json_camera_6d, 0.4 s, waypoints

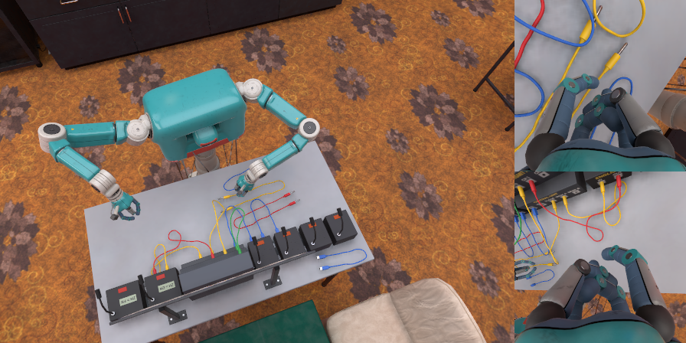R -500 178 1445, 31 66 68, -71 -32 63, 0, tips 0 18 96, 12 0 123, 0 -16 67, -12 0 123. L -97 100 1749, -48 51 71, -83 -2 -55, 0, tips 0 -18 95, 12 0 123, 0 16 67, -12 0 123. Base. Camera 1659, 1 -47 -88
{"right": {"position": [-0.500, 0.178, 1.445], "rotation": [-0.636, 0.678, -0.367, -0.706, -0.320, 0.632], "gripper": 0.000, "thumb": [0.000, 0.018, 0.096], "index": [0.012, 0.000, 0.123], "middle": [0.000, -0.016, 0.067], "ring": [-0.012, 0.000, 0.123]}, "left": {"position": [-0.097, 0.100, 1.749], "rotation": [0.266, 0.859, -0.438, -0.834, -0.024, -0.552], "gripper": 0.000, "thumb": [0.000, -0.018, 0.095], "index": [0.012, 0.000, 0.123], "middle": [0.000, 0.016, 0.067], "ring": [-0.012, 0.000, 0.123]}, "base": [0.000, 0.000, 0.000]}

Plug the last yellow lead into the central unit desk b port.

{"right": {"position": [-0.506, 0.177, 1.445], "rotation": [-0.637, 0.678, -0.367, -0.707, -0.323, 0.630], "gripper": 0.000, "thumb": [0.000, 0.023, 0.085], "index": [0.012, 0.000, 0.123], "middle": [0.000, -0.016, 0.075], "ring": [-0.011, 0.000, 0.123]}, "left": {"position": [-0.128, 0.118, 1.787], "rotation": [0.261, 0.854, -0.450, -0.833, -0.036, -0.552], "gripper": 0.001, "thumb": [0.000, -0.024, 0.084], "index": [0.012, 0.000, 0.123], "middle": [0.000, 0.016, 0.075], "ring": [-0.012, 0.000, 0.123]}, "base": [0.000, 0.000, 0.000]}
